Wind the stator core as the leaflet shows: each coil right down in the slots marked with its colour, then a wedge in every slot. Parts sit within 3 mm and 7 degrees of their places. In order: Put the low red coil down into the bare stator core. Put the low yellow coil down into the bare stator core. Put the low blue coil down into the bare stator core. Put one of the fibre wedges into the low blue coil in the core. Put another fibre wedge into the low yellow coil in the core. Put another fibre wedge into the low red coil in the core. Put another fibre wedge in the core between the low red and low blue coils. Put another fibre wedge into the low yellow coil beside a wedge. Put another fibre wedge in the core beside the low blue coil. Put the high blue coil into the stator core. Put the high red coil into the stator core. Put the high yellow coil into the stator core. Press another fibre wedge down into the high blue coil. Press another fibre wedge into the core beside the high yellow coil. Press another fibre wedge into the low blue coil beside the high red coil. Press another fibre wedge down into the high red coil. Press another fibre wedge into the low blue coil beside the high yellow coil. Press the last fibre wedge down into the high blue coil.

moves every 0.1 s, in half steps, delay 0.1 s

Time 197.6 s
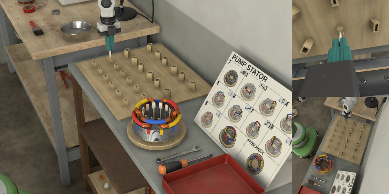C533 R454731703500600500410500457002e378643712

R498466500
R500436498
R503412495e486476501
R511406477500504500500e491506496
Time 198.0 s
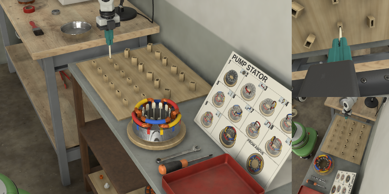C533 R454721703500600500410500457002e376639713

R521418443498508500500e515512501
R536440411500514502500e552496512
R548462385500520502500
R553478374500528500500
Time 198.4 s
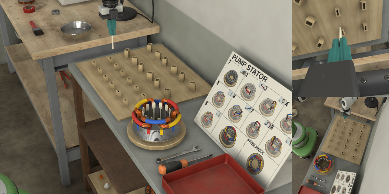C533 R460706690500600500407500463002e379638713

R552490370498534500500
R554496367498540500500e629510497
R554500367500542500500e644508483
R554500367500542500500e646510473
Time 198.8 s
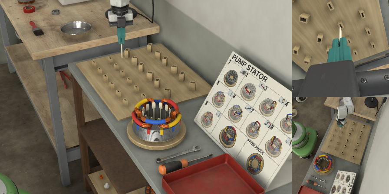C533 R471704662500600500401500489002e404640715

R554500367498542499500e646512456
R554500369498542499500
R553500370500542500500
R553500370500542500500
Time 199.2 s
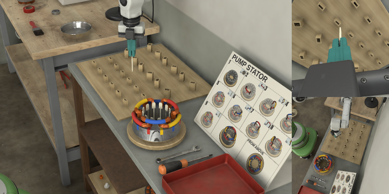C533 R483704635500600500402500519002e435642706

R552500370500542498500
R554500369498542499500e613496400
R554500369500544498500
R554498369500542498500
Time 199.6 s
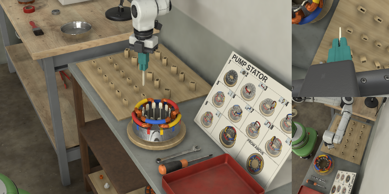C533 R494704607499600500412499548002e462643687

R552498370500540498500
R553500372498534500500e567496379
R553500374498528499500e555490381
R546500394500520498500
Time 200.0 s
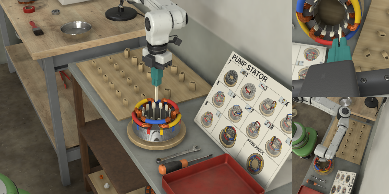C533 R505704580499600500429499570002e480642661

R534500422500514498500
R522498454
hold
hold
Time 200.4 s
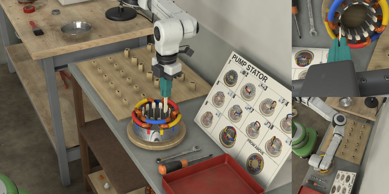C533 R511704565500600500435500576002e486641644

R500500502
hold
R500502500
R500514500
R500528498500502498500
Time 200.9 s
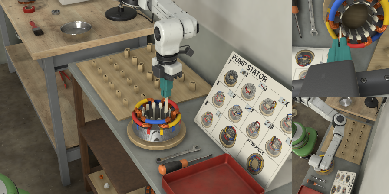C533 R512705565500600500435500576002e486641643

R500536498
R500534498
R500526500
R498516500
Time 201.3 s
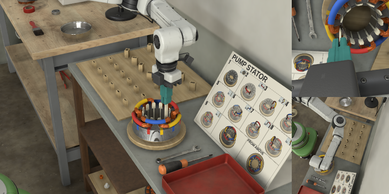C533 R512712565501600500436501577002e485645643

hold
R500502500
hold
hold
hold
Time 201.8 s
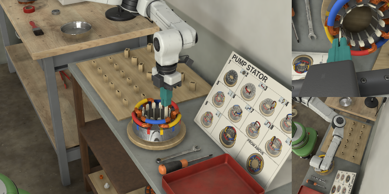C533 R512713565501600500436501577002e485646643

R498502500
R498506500
R499506502
R499504502
R498508500e500498502
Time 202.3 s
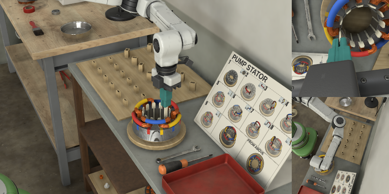C533 R511714565501600500436501577002e485647643

R498516500
R500532500
R500546500
R500544498
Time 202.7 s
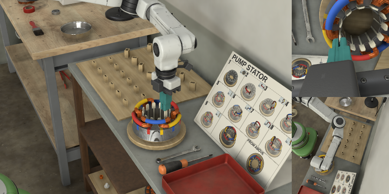C533 R511720565501600500436501577002e485648643

R500530498
R500514498
R500504500
hold
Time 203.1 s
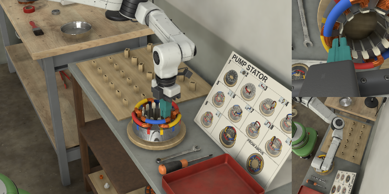C533 R511725565501600500436501577002e484652642

hold
R500498500500500500519
hold
hold
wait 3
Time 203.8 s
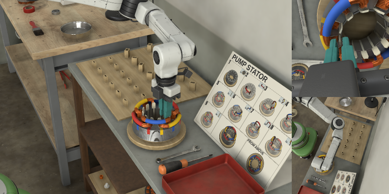C533 R511725565500600500436500577015e483652642

hold
hold
R505494495
R505478495
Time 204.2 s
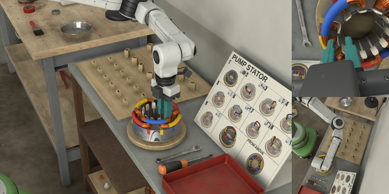C533 R511725566500600500436500577020e484652642

R502456501
R498436515e506462523
R495428536e500458543
R494432559e492460562
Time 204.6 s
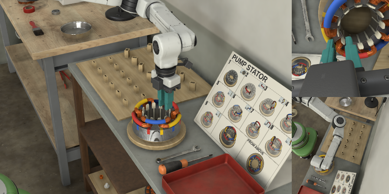C533 R511715567501600500436501577021e484648644

R493448564
R493466549
R495482528
R497494513
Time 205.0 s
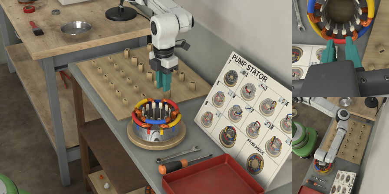C533 R510705578501600499436501577021e482641656

hold
hold
hold
hold
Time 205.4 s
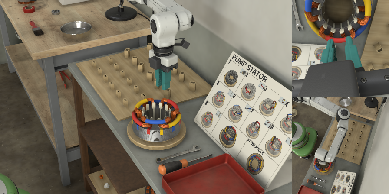C533 R510705579501600500436501577021e482641657

hold
hold
hold
hold
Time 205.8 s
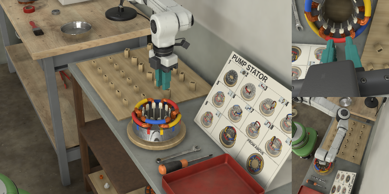C533 R510705579501600500436501577021e482641657

done
